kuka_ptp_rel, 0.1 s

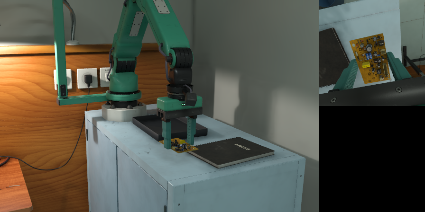R joints 5 40 87 53 -7, 527 -44 62, 0 0 -100, 4 -100 0, 60. Camera 1346 -500 380, -88 43 -23, 44 90 1

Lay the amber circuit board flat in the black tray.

PTP_REL {A1 -1.05, A2 -2.99, A3 4.94, A4 -1.94, A5 1.05}
GRIP(55.0)
